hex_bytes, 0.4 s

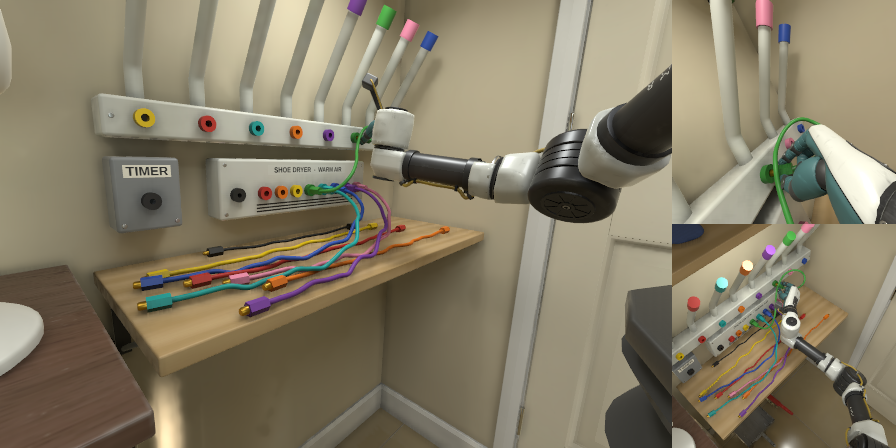R 72 -54 858, -53 27 80, 72 -35 60, 0, tips 5 39 123, 15 62 128, 6 45 63, -10 43 56, -22 42 51. Base. Camera 979, 1 20 98, 100 -3 0

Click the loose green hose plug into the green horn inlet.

8157F57F1800800800FFF7FE7C381B7F484381C800800800800800800800800800800800800
